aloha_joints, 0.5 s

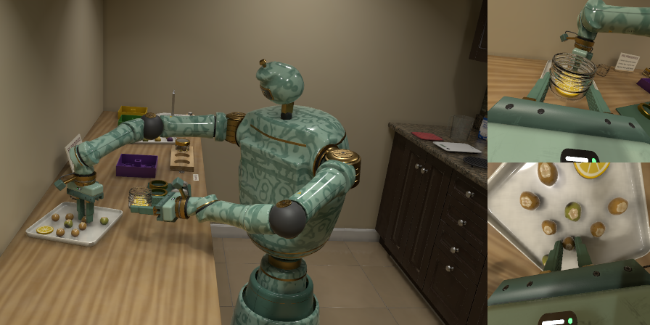R joints 100 34 -101 57 125 -96 30, 630 -314 896, 0 0 -100, 37 -93 0, 25. L joints 90 19 -104 104 -11 -41 -64, 542 -127 997, 60 -79 -12, -80 -60 1, 63. Torso joints 279. Base. Camera 1193 1015 1596, -64 -70 -32, -75 65 10
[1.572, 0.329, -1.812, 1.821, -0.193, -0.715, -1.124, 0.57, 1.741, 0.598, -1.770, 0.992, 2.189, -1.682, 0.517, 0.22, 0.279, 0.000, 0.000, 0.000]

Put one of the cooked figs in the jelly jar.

[1.572, 0.330, -1.812, 1.822, -0.194, -0.715, -1.124, 0.48, 1.841, 0.610, -1.764, 1.074, 2.268, -1.799, 0.635, 0.22, 0.279, 0.000, 0.000, 0.000]
